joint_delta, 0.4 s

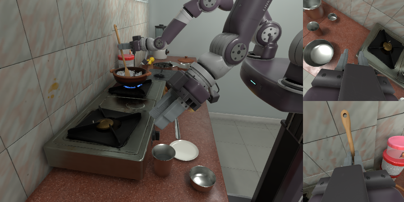R joints 0 38 41 62 12 -43 -7, 741 -222 339, 98 -14 -14, -15 -99 -1, 10. L joints 24 4 40 115 0 -24 1, 457 367 281, 64 29 -71, 42 -91 1, 34. Torso joints 871. Base. Camera 415 739 511, 14 -88 -44, -99 -17 2

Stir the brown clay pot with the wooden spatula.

R419446522581792391353490 L500502500498501501499500 B500500500
